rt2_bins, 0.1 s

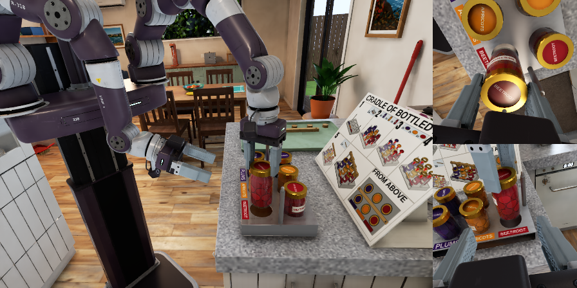R 430 93 176, 73 56 -39, 61 -79 0, 80. L 539 173 178, 1 0 -100, 99 12 1, 56. Base. Camera 812 -250 480, -64 64 -43, 72 69 -6

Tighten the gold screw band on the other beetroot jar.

0 139 137 128 128 128 128 37 128 128 140 128 128 167 134 128 128 128
